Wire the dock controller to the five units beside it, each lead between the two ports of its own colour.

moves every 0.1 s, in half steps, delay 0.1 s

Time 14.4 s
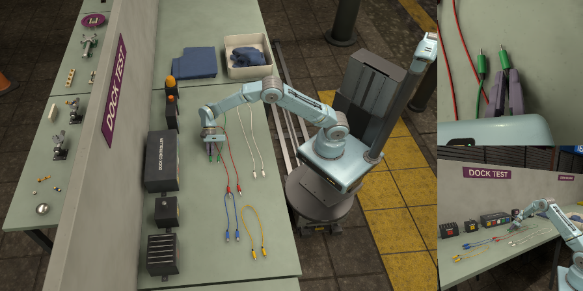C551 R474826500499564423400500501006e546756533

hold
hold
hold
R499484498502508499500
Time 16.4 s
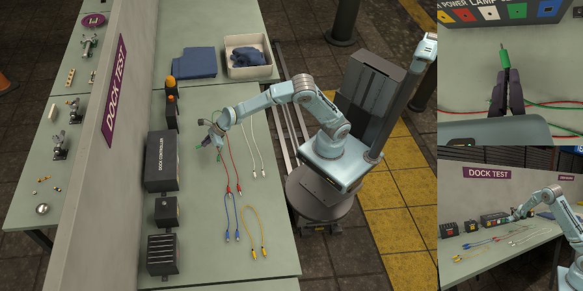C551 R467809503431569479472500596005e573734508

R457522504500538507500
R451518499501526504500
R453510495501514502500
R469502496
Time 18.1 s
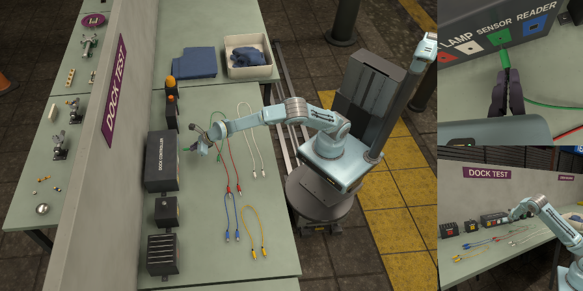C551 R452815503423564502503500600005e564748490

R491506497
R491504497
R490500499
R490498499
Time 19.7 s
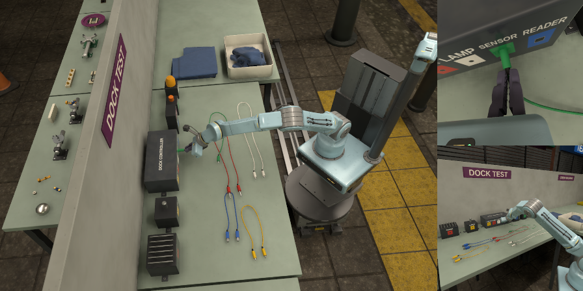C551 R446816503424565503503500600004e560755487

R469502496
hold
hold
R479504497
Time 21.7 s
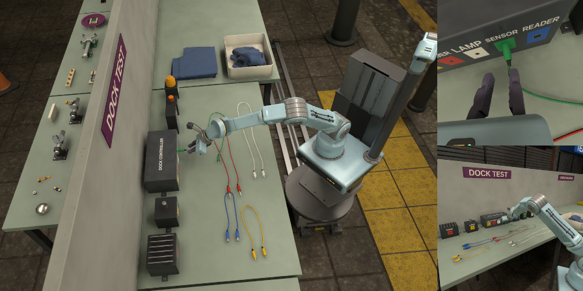C551 R452811503423563499498500600025e564748491

R553458504501458494500
R543480508502450492500
R537496512501448490500
R533506514502446492500
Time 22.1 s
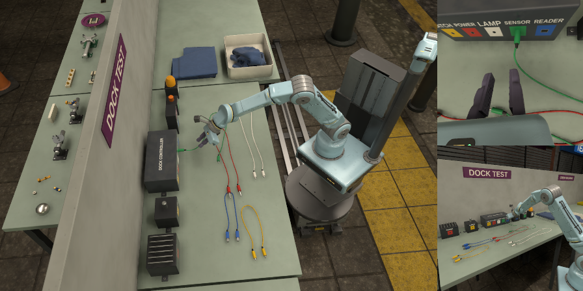C551 R463803503430567475466499594025e571735507

R530510514503446493500
R531512515503446493500
R531510515501446497500
R531512518497446499500
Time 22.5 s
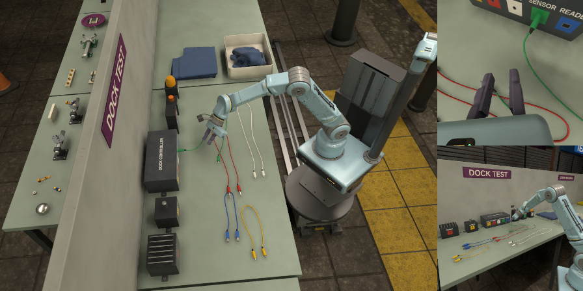C551 R470805506448570452432499573025e569733519

R531512518494448502500
R530512516492446503500
R530514514491446504500
R527518509491450504500
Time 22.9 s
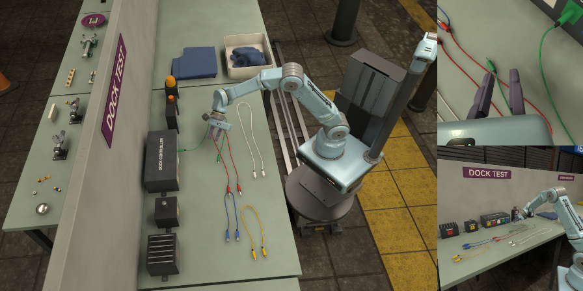C551 R477807510469567433409500541025e565736529

R523524502491454501500
R517528496493460500500
R511528491496468501500
R508522490497478499500
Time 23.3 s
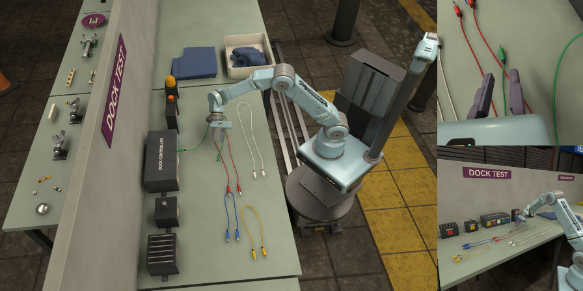C551 R481812509492563423401500510025e557743537

R504516492499486498500
R501510494500494500500
hold
hold
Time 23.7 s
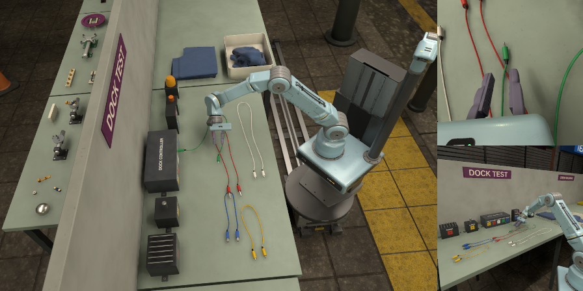C551 R482815508499562422400500501025e554746538

hold
hold
R502510489500500500488
R503520479
R504530469
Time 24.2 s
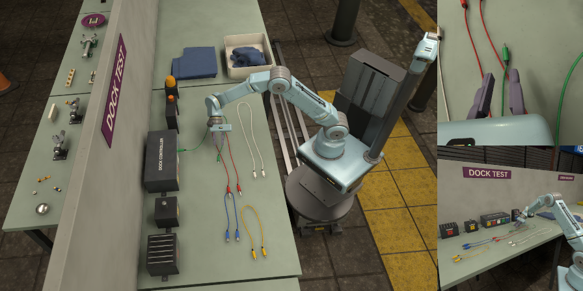C551 R482816506499562422400500501022e554746537

R504534469
R504532473
R505526482
R503518491
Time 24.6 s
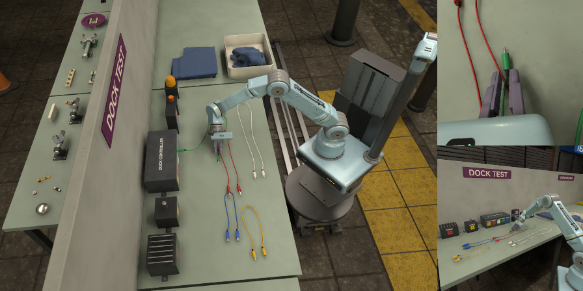C551 R483823500499562422400500501013e552748534

R504510495
hold
R500500500
R500502500500500500487
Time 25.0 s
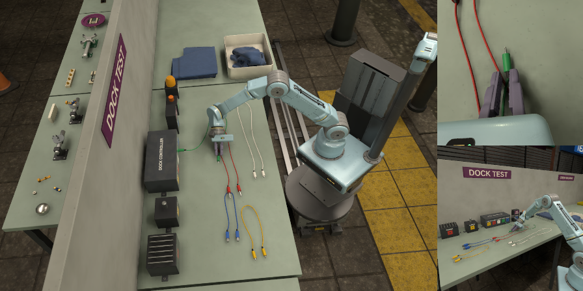C551 R484825499499562422400500501013e551749534

hold
hold
hold
hold
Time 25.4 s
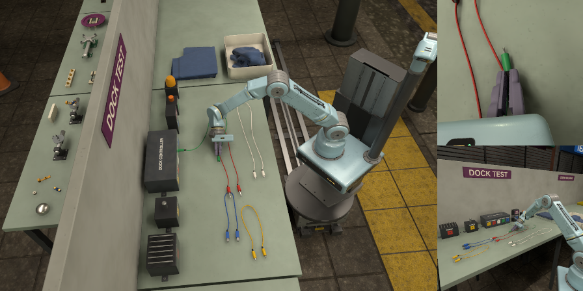C551 R484825499499562422400500501005e551749534

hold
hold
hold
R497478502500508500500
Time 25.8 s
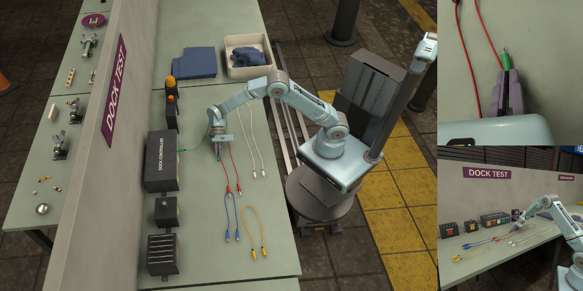C551 R484825499499562422400500501005e551749534

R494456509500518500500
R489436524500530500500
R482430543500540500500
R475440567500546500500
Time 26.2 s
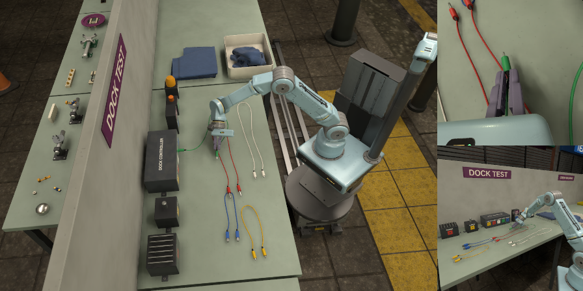C551 R482815503486562423402500518006e557743533

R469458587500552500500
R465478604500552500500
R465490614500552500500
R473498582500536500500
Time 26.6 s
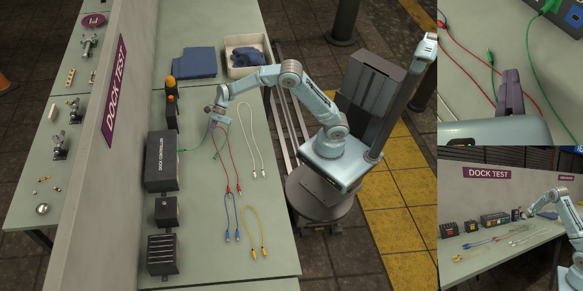C551 R476807519462562432413500549000e564737535

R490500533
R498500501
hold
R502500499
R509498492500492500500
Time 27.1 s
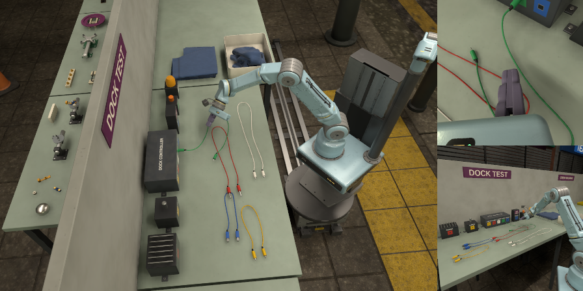C551 R473807530451562438422500562000e565736537

R517494479500482500500
R523494466500472500500
R529496457500466500524
R530502454500464500500
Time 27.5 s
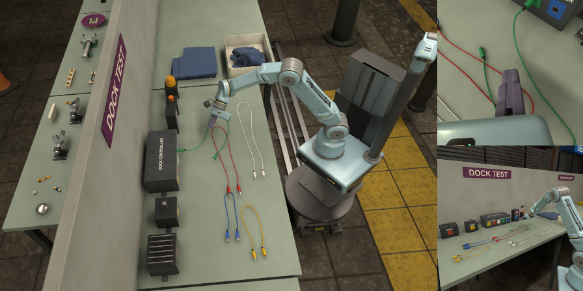C551 R476806527457562434416500555000e565736537

R527506454500466500500
R519516459500474500500
R511520466500482500500
R504516481500490500500
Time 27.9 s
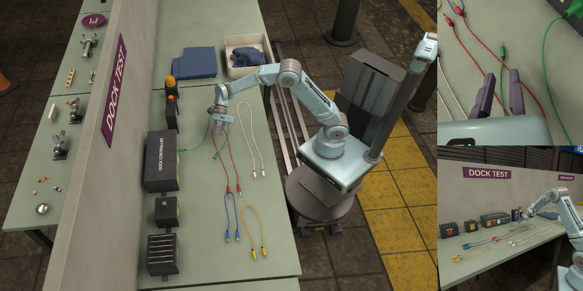C551 R481807517475562426405500532023e563737537

R501510490500494500500
hold
R500502500
hold
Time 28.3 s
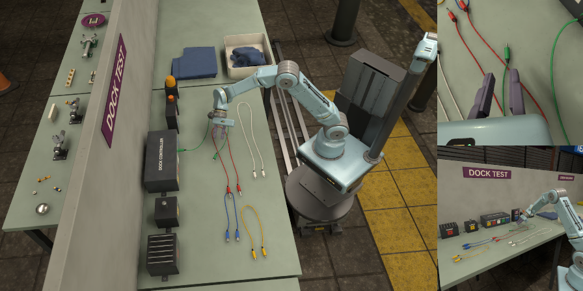C551 R482810513480562424403500525024e561739536

hold
R499510491500504500489
R498522482500506500500
R498534475500506500500
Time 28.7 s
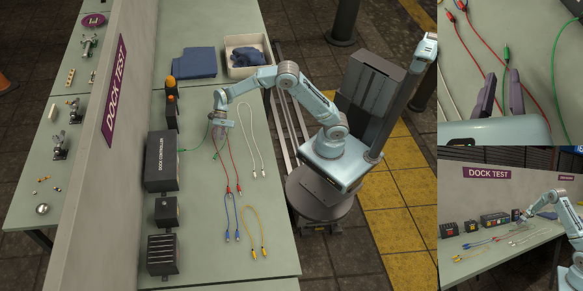C551 R482811512479562425404500527017e561739536

R497540471500508500500
R496542469500508500500
R497540471
R497534478500502500500
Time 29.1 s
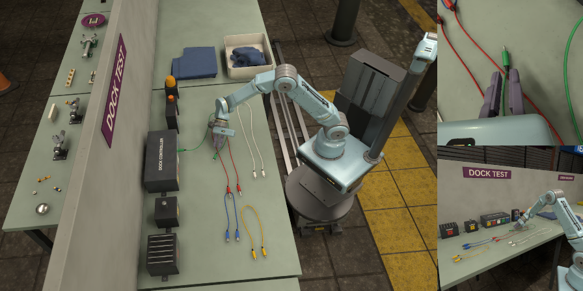C551 R481819507475562426405500531013e559741533

R498526482
R500516488
R503510493
hold
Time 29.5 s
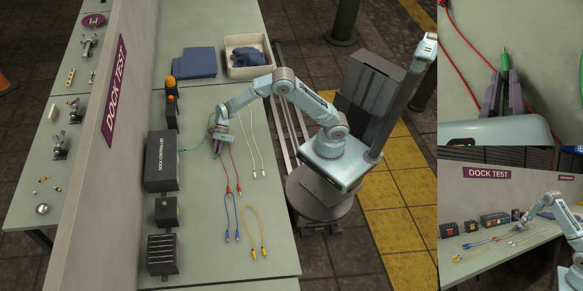C551 R481825503475562426405500532013e557743531

hold
R500502500500500500487
hold
hold
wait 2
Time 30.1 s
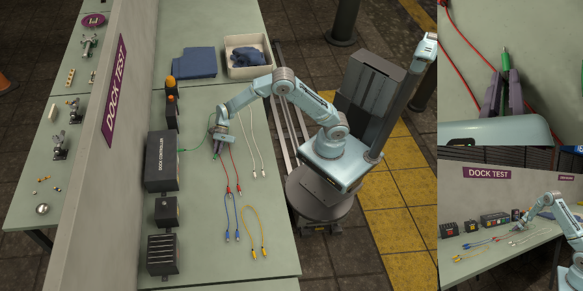C551 R481825503474562426405500532013e557743531

hold
hold
hold
hold
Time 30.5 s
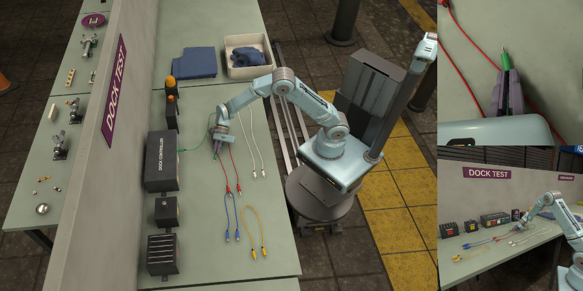C551 R481825502475562426405500532005e557743531

hold
R497478502500506500500
R494452509502516499500
R490432528502528499500
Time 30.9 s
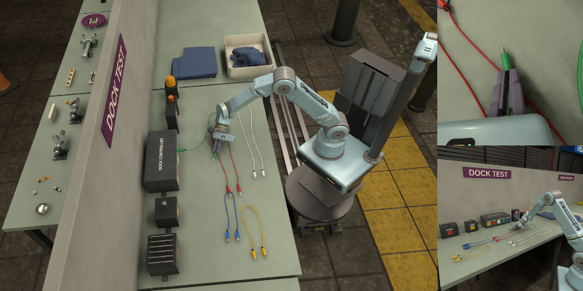C551 R481822503472562427406500535005e558742531

R481424555500538500500
R472440585500544500500
R466462608500546500500
R462482621500546500500
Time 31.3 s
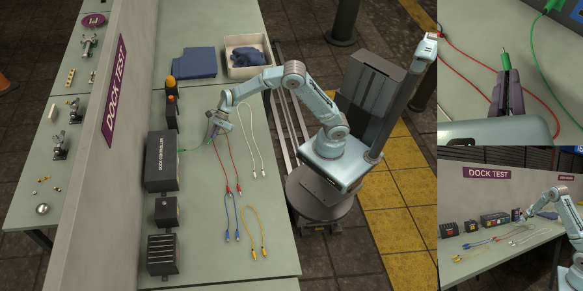C551 R477809514455563436418500557005e567734531

R461494623501546502500
R462500625501546502500
R466502623500546500500
R467504625500546500500
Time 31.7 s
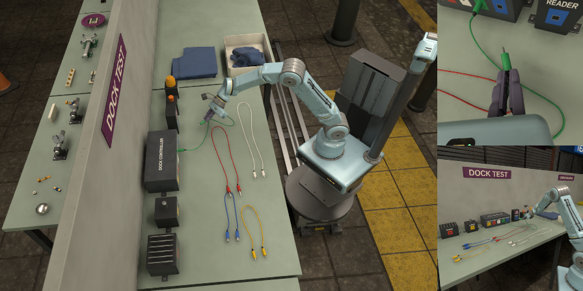C551 R469807541436562455443500582005e566735535

R465506626500546500500
R461510626500546500500
R459516616501546502500
R451528585503544501500
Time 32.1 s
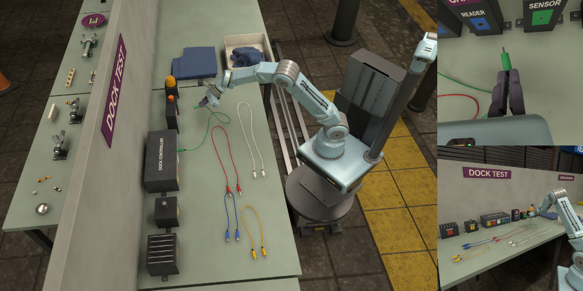C551 R461808572424562482478501598005e561740539

R445534551502538499500
R445530519500524500500
R452520503501512502500
R469510496
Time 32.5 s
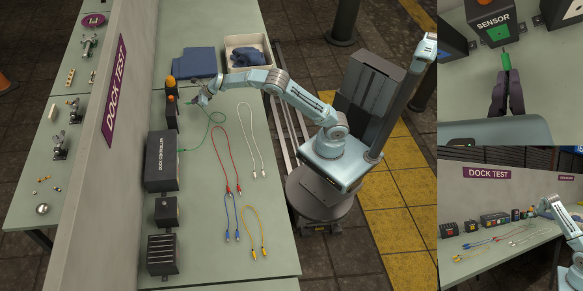C551 R449814582422562501502500600005e551749538

R483504497
R494500499500500500500
hold
hold
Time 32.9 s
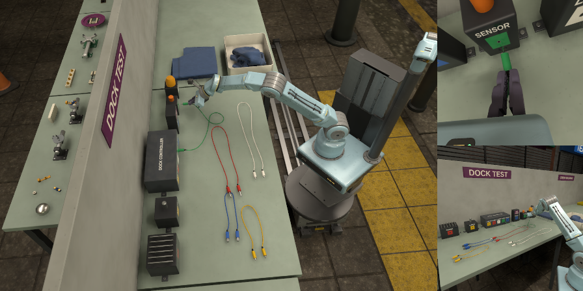C551 R446815581422562502503500600005e548753537

hold
R499500498
R495500496
R492502496500498500500
R490502495
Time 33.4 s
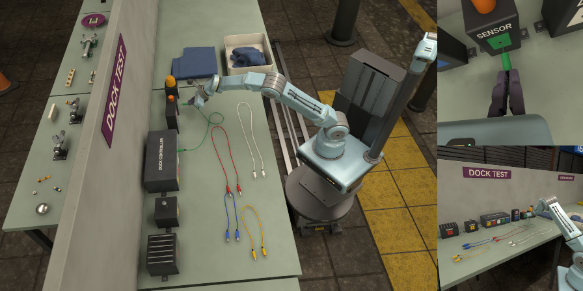C551 R445815581422562502502500600005e548753537

R491502497
R491500497
R490500499
R488500500
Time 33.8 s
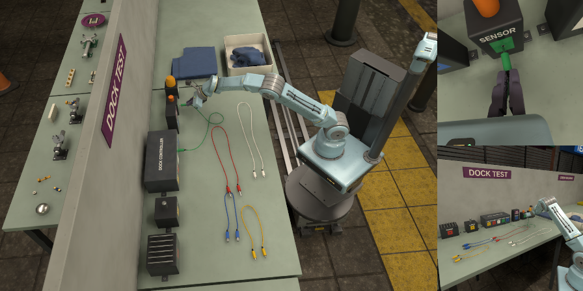C551 R444815580422562502502500600005e547755537

R490500499
R488500500
R486500500
R486500500498500501500
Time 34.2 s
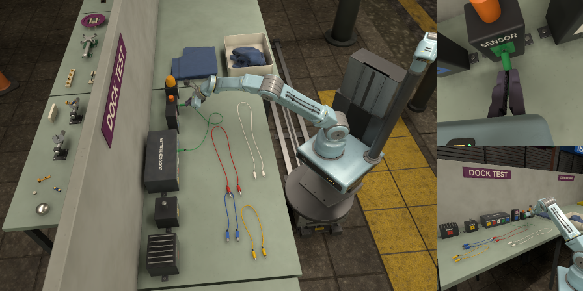C551 R441815580422563501502500600005e545756537

R484500498
R482500498
R481500496
R480500494
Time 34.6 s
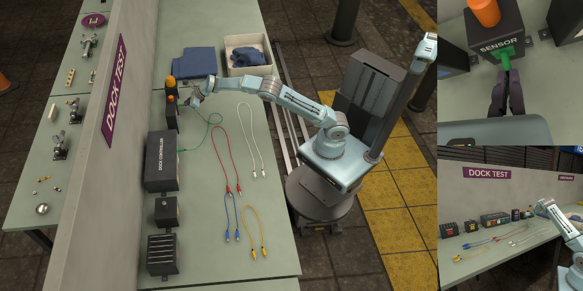C551 R440815580422563501502500600005e544758537

R478500495
R475500495
R474500493
R475500495
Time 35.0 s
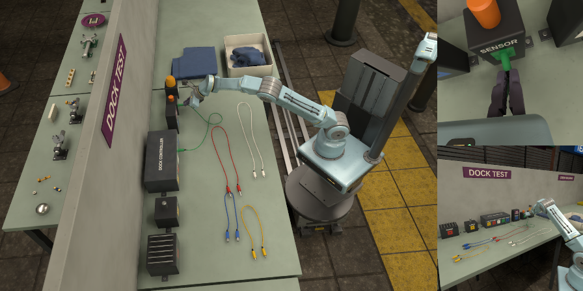C551 R440815580423564501502500600005e544759537

R480500494
R485500495
R490500495
R493500497
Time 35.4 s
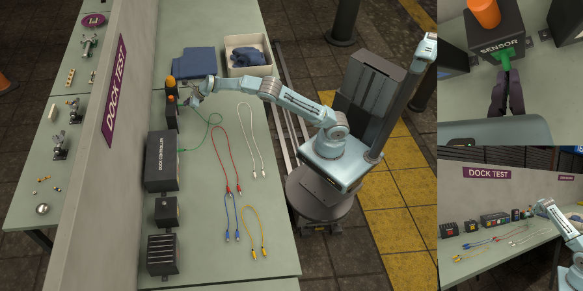C551 R440815580423563501502500600005e544759537

R499500498
R501500497
R503500498
hold
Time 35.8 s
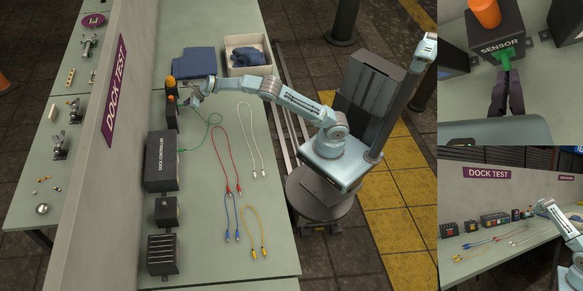C551 R440815580422562501502500600005e544758537

hold
R503500501500500500520
hold
hold
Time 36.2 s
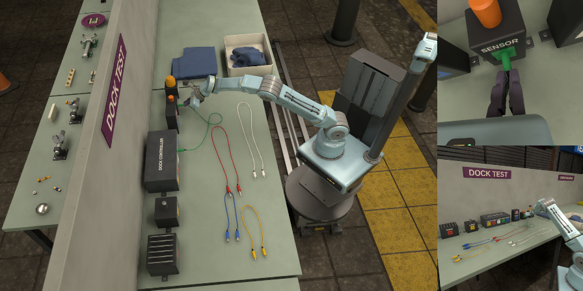C551 R440815580421562501502500600006e545758537

hold
R502498499
R514488500500498500500
R532472501500494500500
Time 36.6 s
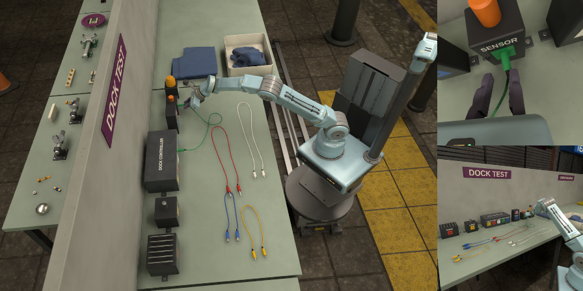C551 R440815580422562501502500600026e545757537

R548454497500484500500
R559444488500470500500
R559452454500458500500
R552470416499450498500
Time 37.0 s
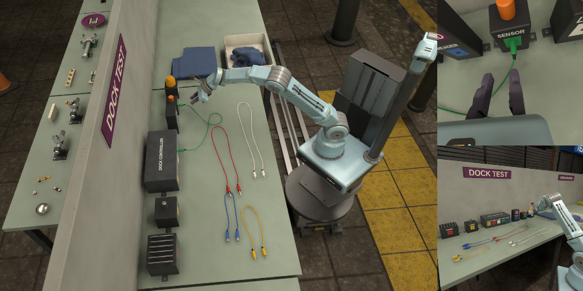C551 R450806579422562491489500599026e553747540

R544488388499448498500
R541496380500450500500
R537504378500452500500
R536508376500454500500
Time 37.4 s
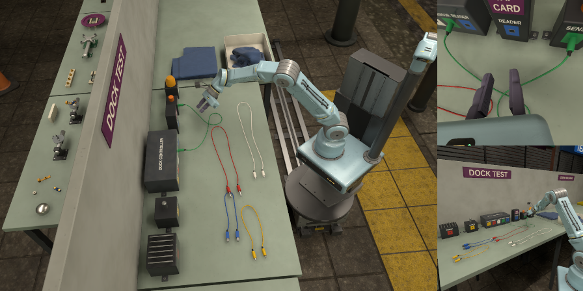C551 R461802554432562461450500587026e561739539

R534508377501456497500
R534508377501454497500
R536508376500454500500
R535508379500456500500
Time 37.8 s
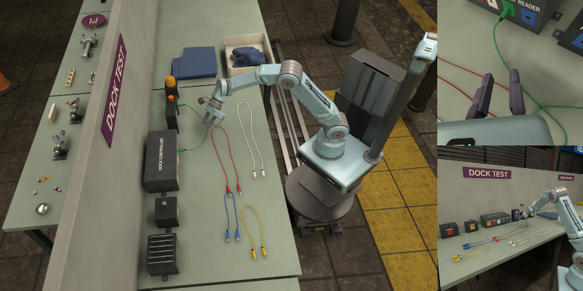C551 R469804527449563441424500565026e564737535

R538506375499454498500
R535508379499454498500
R536508380500456500500
R536508383500456500500
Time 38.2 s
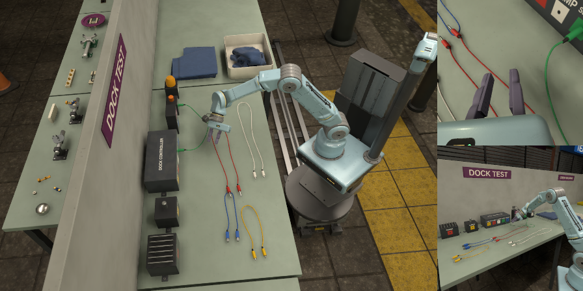C551 R476806501472563428407500536026e563737529

R539510381500452500500
R539516384500452500500
R535520396500454500500
R530524414500456500500
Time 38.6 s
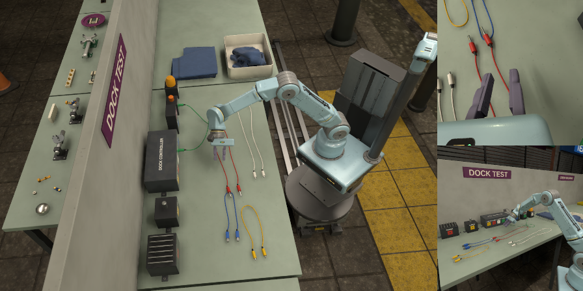C551 R485808476498563422400500502026e559741522

R521526441499464498500
R516524459499472498500
R509518477498482501500
R505510490498490501500
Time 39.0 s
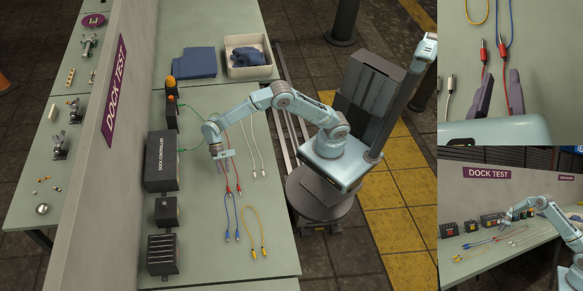C551 R489814464518563424403500477026e553749516

R501504497500496500500
hold
R500500500
hold
hold
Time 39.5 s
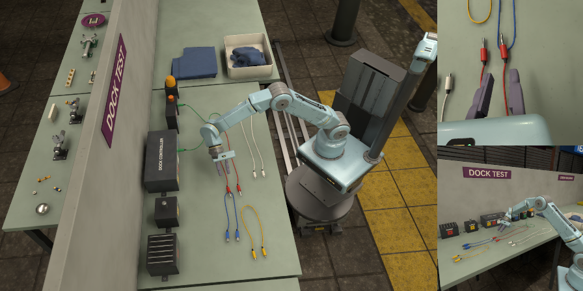C551 R489815463520563425403500474026e552750516

R504508492500498500500
R508520483500496500500
R511532473500496500500
R512538468500496500500
R513536472500496500500
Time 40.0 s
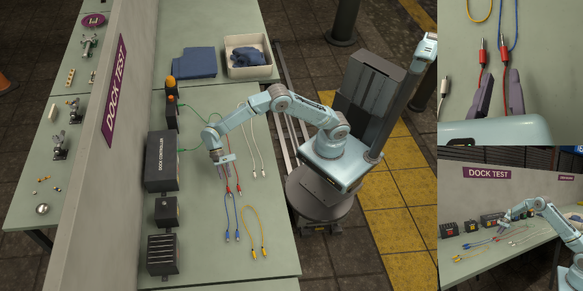C551 R490819459522563425404500472026e551752514

R511532481
R510520489
R506514494
hold
